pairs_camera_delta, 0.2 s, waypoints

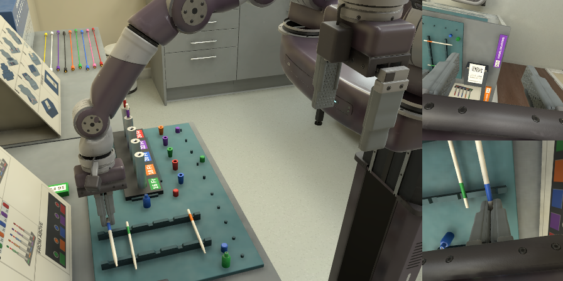R -218 162 859, 4 91 40, -94 16 -29, 5. L 162 -28 491, -1 85 53, 30 51 -81, 94. Base. Camera 644, 1 -84 -54

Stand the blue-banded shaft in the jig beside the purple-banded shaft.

R: position x=+10 y=-32 z=-9 rotation rx=+4.4 ry=-9.1 rz=-3.3 grip=-5 | L: position x=+0 y=+0 z=+0 rotation rx=+0.0 ry=+0.0 rz=+0.1 | base forward=+0 left=+0 turn_left=+0.0
